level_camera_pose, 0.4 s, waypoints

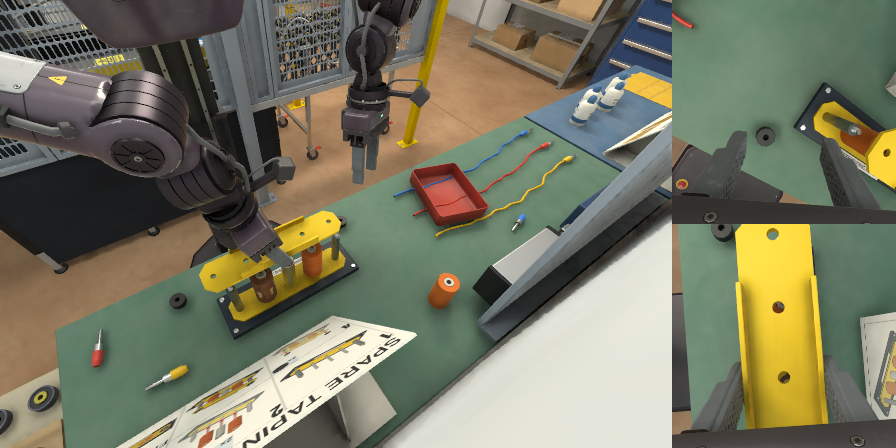R -92 438 303, 29 94 18, 55 0 -84, 56. L 67 404 464, 3 96 -28, -44 -23 -87, 58. Base. Camera 581, 2 78 63, 100 -3 0
R477609326529594518555500416056 L517601366503596472456477413058 B500500500

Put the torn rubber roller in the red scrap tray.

R451606318529594519555500416040 L502604352499596471423480440058
